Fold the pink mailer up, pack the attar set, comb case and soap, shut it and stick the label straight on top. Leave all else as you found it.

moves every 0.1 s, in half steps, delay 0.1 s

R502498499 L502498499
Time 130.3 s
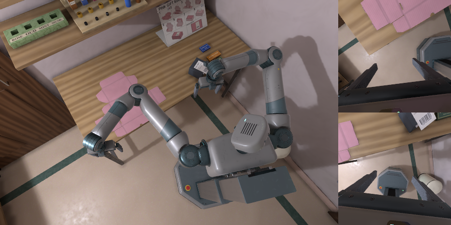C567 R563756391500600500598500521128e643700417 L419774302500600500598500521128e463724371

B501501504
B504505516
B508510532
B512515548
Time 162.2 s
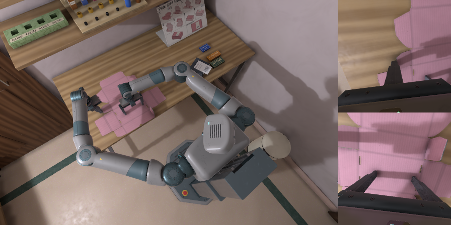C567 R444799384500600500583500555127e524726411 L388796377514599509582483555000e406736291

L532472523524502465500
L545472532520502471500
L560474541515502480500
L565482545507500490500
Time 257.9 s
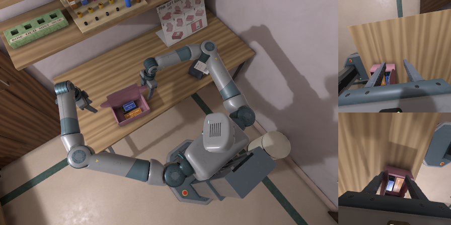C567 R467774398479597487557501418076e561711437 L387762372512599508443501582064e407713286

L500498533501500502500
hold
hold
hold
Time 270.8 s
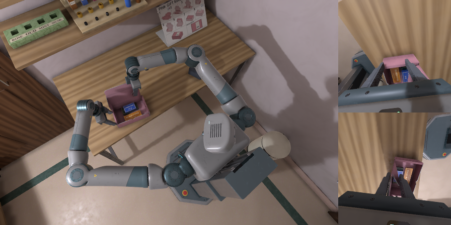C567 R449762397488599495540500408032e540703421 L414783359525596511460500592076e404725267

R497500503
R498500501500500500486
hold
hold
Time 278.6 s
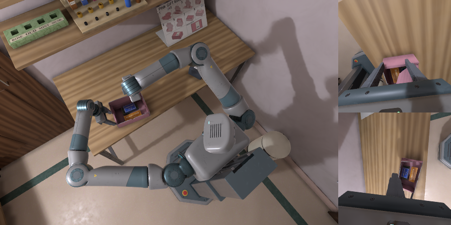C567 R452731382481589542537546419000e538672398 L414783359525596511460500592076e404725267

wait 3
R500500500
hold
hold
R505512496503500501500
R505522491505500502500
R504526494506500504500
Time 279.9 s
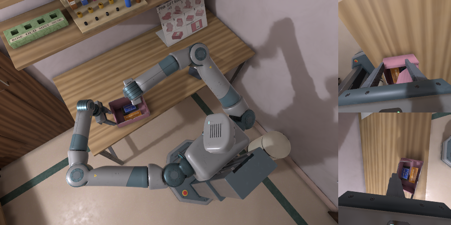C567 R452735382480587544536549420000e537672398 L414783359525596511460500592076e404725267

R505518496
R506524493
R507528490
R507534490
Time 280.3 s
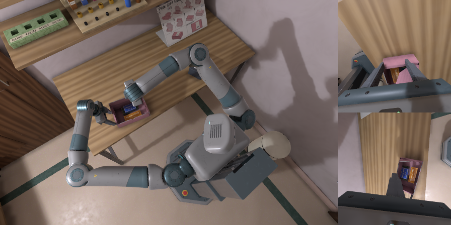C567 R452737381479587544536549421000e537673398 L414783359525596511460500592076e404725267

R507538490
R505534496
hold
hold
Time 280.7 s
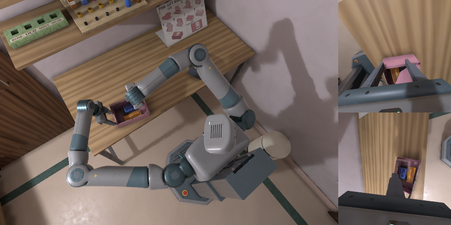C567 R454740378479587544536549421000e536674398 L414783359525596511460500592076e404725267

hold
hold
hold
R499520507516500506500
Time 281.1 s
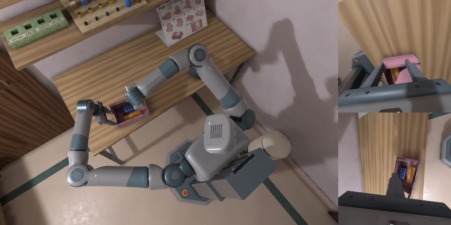C567 R454740378479587544536549420000e536674398 L414783359525596511460500592076e404725267

R500524504530500513500
R502526499541500519500e486474449
R502526499541500519500
R501524502531500515500
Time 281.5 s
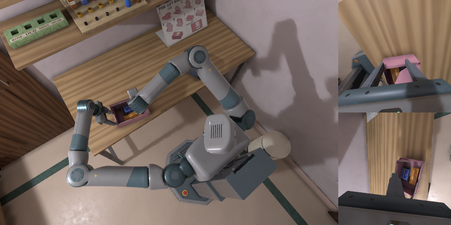C567 R454741377474578556532562428000e535671394 L414783359524596511460499592076e404725267

hold
hold
hold
hold
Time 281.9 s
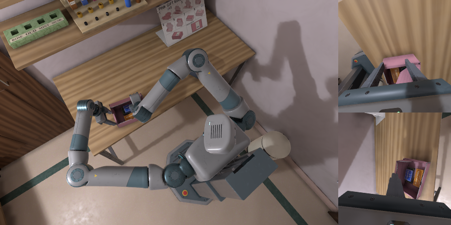C567 R454742376470570565528571436000e534668388 L414783359524596511460499592076e404725268

hold
hold
hold
R501522502485500491500
R503532497474500486500
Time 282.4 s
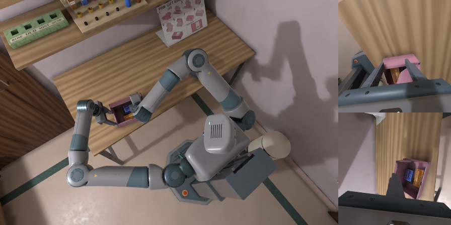C567 R454742376470570565528572436000e533668388 L414783359524596511460499592076e404725267

R504540494466500483500
R505544496463500482500
R501542502471500485500
R497536512480500489511
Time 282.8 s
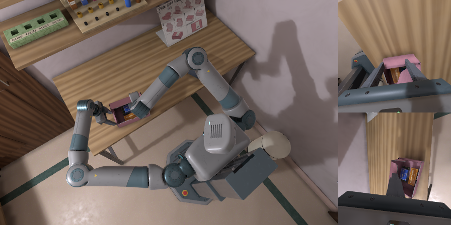C567 R455745375475580555532560427000e534672393 L414783359525596511460500592076e404725267

R492528521491500495500
R488522527500498500535
R486518533506500504500
R485518535509500505524
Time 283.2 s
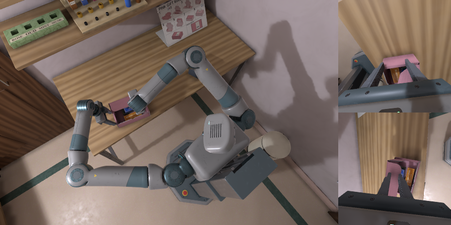C567 R454750377478585548535553423035e533676397 L414783359525596511460500592076e404725267

R485520535509500505500
R487526530508500503517
R490532526503500503500
R493538519497500499496
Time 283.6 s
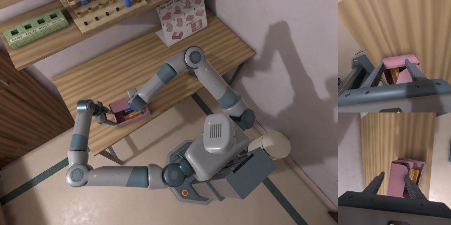C567 R452753382477583551534556425076e533678398 L414783359525596511460499592076e404725267

R497540508487500495500
R505538496477500488491
R508534488467500484500
R510528482460500481485
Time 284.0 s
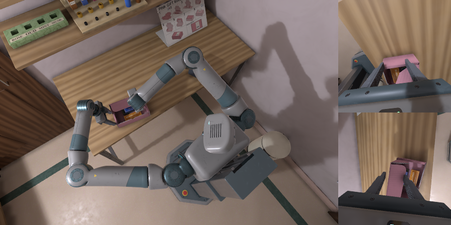C567 R451758384479585547535552422063e532682401 L414783359525596511460499592076e404725267

R508522483456500480500
R509518485459500481500
R506514489470500487500
hold
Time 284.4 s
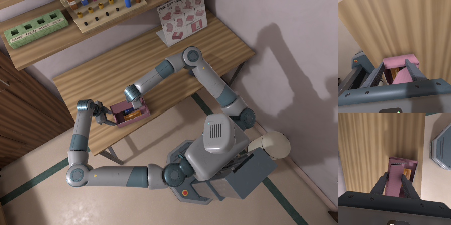C567 R452762381487595528539531413049e532689406 L414783359525596511461499592076e404725267

R503506497492498497500
R502502499496498500490
R502502499497500499490
hold
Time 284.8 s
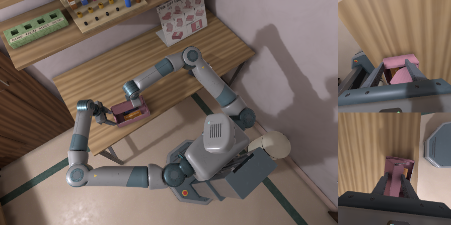C567 R453763380490597521540523411041e533691408 L414783359525596511461499592076e404725267

hold
hold
hold
R505516491497500499500
R510530482
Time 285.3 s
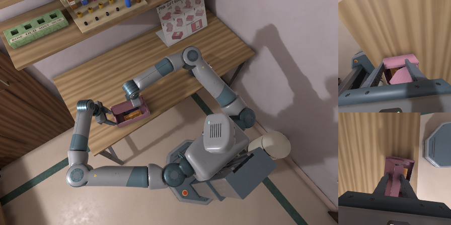C567 R453763380490597521540523411040e533691408 L414783359525596511461499592076e404725267

R511544480500500500500
R511552482505500502506
R510552482511500504500
R509548485517498508500
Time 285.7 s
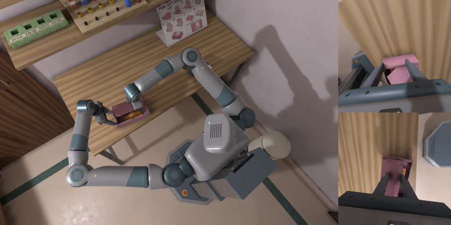C567 R454768377490597521540523411046e532693409 L414783359525596511461499592076e404725267

R509544485519498509500e483494477
R509538485519498509503
R509532485
R509526485505500502497
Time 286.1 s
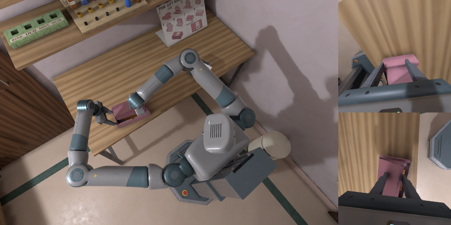C567 R455774375486594530539533414052e530692406 L414783359525596511461499592076e404725267

R511516480489500494500
R513504476475500487508
R513500476464500483500
R511504480459500481514
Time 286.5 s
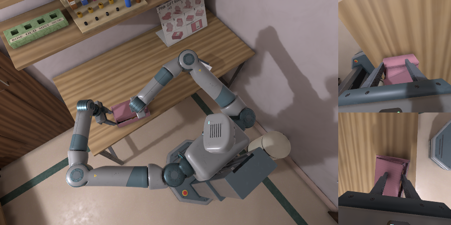C567 R456777373487595529539532414052e529693406 L414783359525596511461499592076e404724267

R507514486458500480500
R506522489459500481500
R503530492469500485500
R503532497
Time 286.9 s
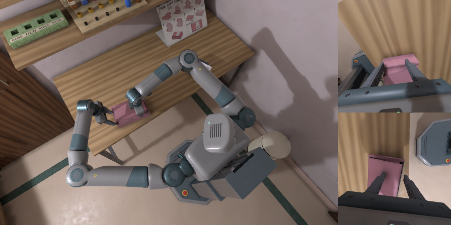C567 R457778370496600509541509409066e530701411 L414783359525596511461499592076e404724267

R502530499
R502526499
R502518499
hold
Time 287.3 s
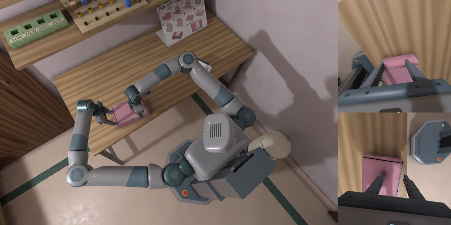C567 R457783370500600501541501409066e530706413 L414783359525596511461499592076e404724267

hold
R503476501 L503484501
R509440505497498499500 L502450505499500503490
R530404517500496500500 L503424516502510504500
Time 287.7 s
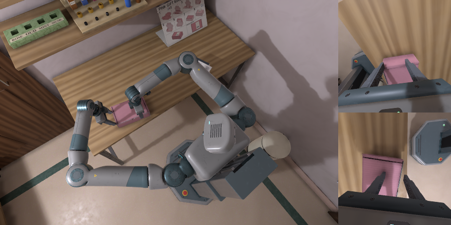C567 R457783370499600501541502409066e530706413 L414783359524596511461500592076e404724267

R558384531506492504500 L505408526504520505478
R587392546512488508500 L506420532506534508500
R604410560516484510500 L504442538508544507484
R615426569518482510500e614436558 L501458541509550509500
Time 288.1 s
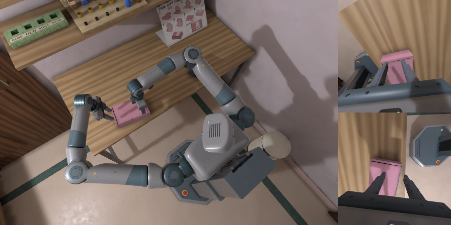C567 R463768374498600503544504410066e537697416 L414772362523597510468497595049e405720271

R621436572520480511500 L499468542509552509484
R626444574520480511500 L500472544511554510500
R628454578520480511500 L500474544511554510483e508484551
R628468584518482510500 L501476546511554510500
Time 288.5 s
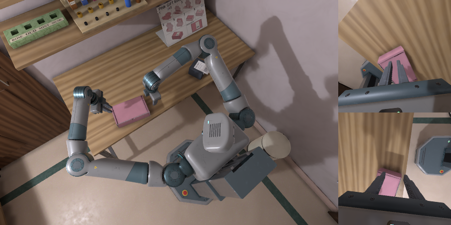C567 R481757384490599513552516416066e556687425 L414766368522597509495492600017e405718279

R628482589516482510500 L500478544509550509500
R627496591514482511500 L500484533508538507500
R627502591512482512500e670530555
R625504590512482512500e675538548
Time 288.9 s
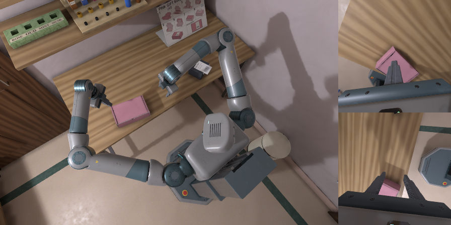C567 R500754397483596520559527424066e580686435 L414763375520598508522487597000e407715286

R626504590512484512500e684546537
R626506590512484512500e688556527
R625506590512484512500e694566515
R625506590512482512500e697574498
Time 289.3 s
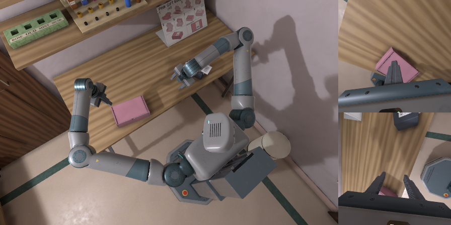C567 R519754411474593524563536431066e608692441 L414762376519598509526486596000e407715287

R624506589512482512500e701582483 L502498499
R624506589514482511500
R624506589514484511500
R624506589514484511500
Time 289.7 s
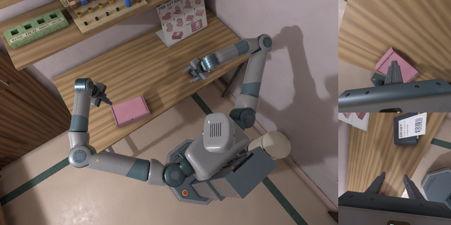C567 R538755425465590527567544440066e639704440 L414762376519598509526486596000e407715287

R625506590512484512500
R626506588512484512500
R624506584513484514500
R617512570516486517500
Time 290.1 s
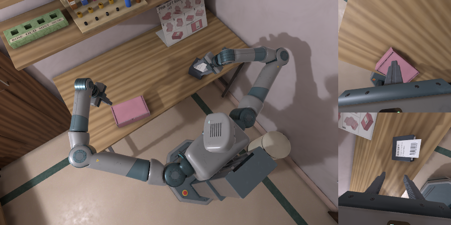C567 R557756439456585529569552450066e668719428 L414762376519598509526486596000e407715287

R608518554520490524500
R592522533523494531500e623586356
R578524517526498539500e612592346
R568524504528498542500 L501498497
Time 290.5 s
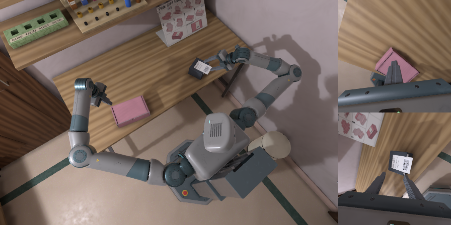C567 R574759449445577533565564459066e690733409 L414762376519598509526486596000e407715287

R562526496529500544500
R558528491530500546500
R553532491527502545500e550582334
R544544491520500535500e532566367
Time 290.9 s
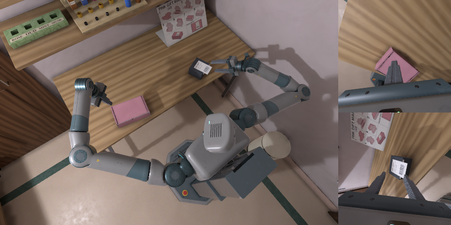C567 R584763449430557543548582471066e704746383 L414762376519598509526486596000e407716287

R532554492513500523500e517548407
R517546494
R509530496
hold
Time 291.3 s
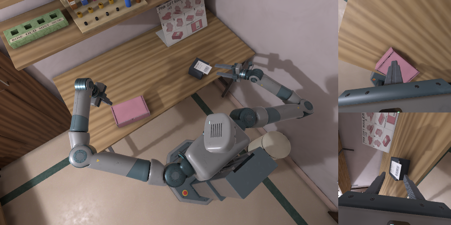C567 R589771448422541547535591478066e708755365 L414762376519598509526486596000e407715287

hold
hold
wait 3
R498496496 L498498496
hold
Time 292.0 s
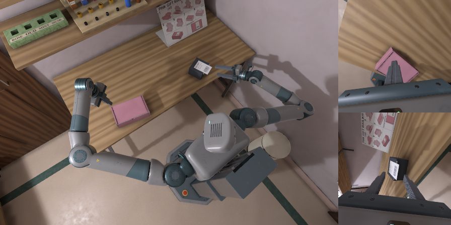C567 R590772448422541547534591479066e708756364 L414762376519598509526486596000e407715287

hold
hold
hold
R482506508502502499500
R464516518
